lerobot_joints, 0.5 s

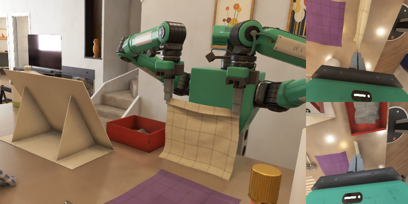R joints 117 15 -94 79 -65 97 -25, 600 -11 1134, 0 1 -100, -100 1 0, 2. L joints 116 40 -93 89 109 -104 -39, 601 223 1133, 0 1 -100, -100 1 0, 2. Torso joints 551. Base. Camera 1329 427 1286, -81 -55 -20, -57 82 6
{"right_j1.pos": 116.6, "right_j2.pos": 15.2, "right_j3.pos": -93.8, "right_j4.pos": 78.8, "right_j5.pos": -65.4, "right_j6.pos": 97.5, "right_j7.pos": -25.1, "right_grip.pos": 2, "left_j1.pos": 115.7, "left_j2.pos": 39.7, "left_j3.pos": -92.6, "left_j4.pos": 89.5, "left_j5.pos": 109.4, "left_j6.pos": -104.0, "left_j7.pos": -38.8, "left_grip.pos": 2, "t1.pos": 550.7, "forward.pos": 0.0, "left.pos": 0.0, "turn_left.pos": 0.0}

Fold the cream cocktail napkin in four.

{"right_j1.pos": 116.4, "right_j2.pos": 17.3, "right_j3.pos": -93.4, "right_j4.pos": 86.1, "right_j5.pos": -65.0, "right_j6.pos": 95.6, "right_j7.pos": -20.3, "right_grip.pos": 0, "left_j1.pos": 116.2, "left_j2.pos": 42.8, "left_j3.pos": -93.2, "left_j4.pos": 96.6, "left_j5.pos": 110.6, "left_j6.pos": -102.3, "left_j7.pos": -35.1, "left_grip.pos": 0, "t1.pos": 550.8, "forward.pos": 0.0, "left.pos": 0.2, "turn_left.pos": 0.0}
